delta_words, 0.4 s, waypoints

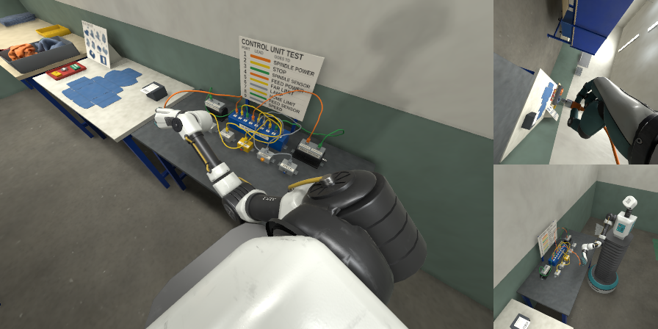R -341 455 563, -42 34 84, -90 -9 -42, 3, tips 19 34 106, 19 59 107, 6 46 62, -10 43 56, -22 42 51. Base. Head -39 55. Camera 730, 0 82 57, 100 0 0

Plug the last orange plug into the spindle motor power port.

R left 3 tipaway 0 close 3t501510495i502490495m500500499r500500500l500500500 B539536454
